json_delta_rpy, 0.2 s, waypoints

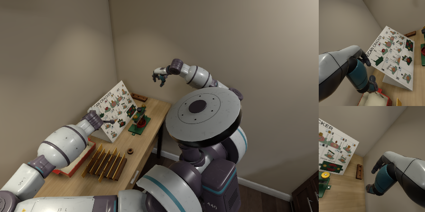R 717 -471 305, 20 -12 -97, 98 0 20, 28, tips 21 24 153, 22 92 155, 9 54 93. L 730 80 234, 33 -7 -94, -84 43 -32, 23, tips 24 -28 133, 25 -89 136, 9 -54 93. Base. Camera -61 406 1011, 51 -59 -63, -73 -68 6

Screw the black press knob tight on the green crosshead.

{"right": {"position": {"x": 10.0, "y": -88.7, "z": 33.3}, "rotation": {"roll": -1.6, "pitch": -2.6, "yaw": 0.0}, "grip": 0.23, "thumb": {"thumb_x": -0.6, "thumb_y": -0.3, "thumb_z": 0.0}, "index": {"index_x": 0.6, "index_y": -0.4, "index_z": 0.0}, "middle": {"middle_x": 0.0, "middle_y": 0.1, "middle_z": -0.7}}, "left": {"position": {"x": 0.5, "y": 0.6, "z": -0.7}, "rotation": {"roll": 0.1, "pitch": 0.2, "yaw": 0.3}, "thumb": {"thumb_x": 0.1, "thumb_y": -0.1, "thumb_z": 0.0}, "index": {"index_x": -0.2, "index_y": -0.8, "index_z": -0.1}, "middle": {"middle_x": 0.0, "middle_y": 0.2, "middle_z": -1.3}}, "base": {"forward": 0.1, "left": 0.0, "turn_left": 0.0}}
